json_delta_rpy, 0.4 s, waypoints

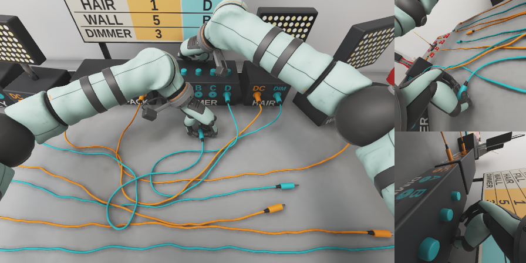R 752 5 886, 56 -15 -82, 27 96 1, 8, tips 14 24 90, 15 54 91, 5 36 63. L 543 -11 799, 0 0 -100, 22 98 0, 0, tips 21 -30 90, 15 -49 92, 5 -38 53. Base. Head 0 34. Camera 244 0 1202, 61 0 -79, 0 -100 0

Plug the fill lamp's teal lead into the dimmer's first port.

{"right": {"position": {"x": -0.1, "y": -0.4, "z": -7.0}, "rotation": {"roll": -0.3, "pitch": 0.2, "yaw": 0.1}, "grip": 0.09, "thumb": {"thumb_x": 4.0, "thumb_y": 0.0, "thumb_z": 1.0}, "index": {"index_x": 0.8, "index_y": -2.7, "index_z": 0.0}, "middle": {"middle_x": 0.0, "middle_y": 0.0, "middle_z": 0.1}}, "left": {"position": {"x": 0.7, "y": 0.0, "z": -0.6}, "rotation": {"roll": 0.0, "pitch": 0.1, "yaw": 0.0}, "grip": 0.07, "thumb": {"thumb_x": -0.4, "thumb_y": 4.6, "thumb_z": -0.2}, "index": {"index_x": -0.2, "index_y": -4.7, "index_z": -0.7}, "middle": {"middle_x": 0.0, "middle_y": -0.1, "middle_z": 0.0}}, "base": {"forward": 0.0, "left": -0.2, "turn_left": 0.0}, "head": {"pan": -0.2, "tilt": -0.2}}
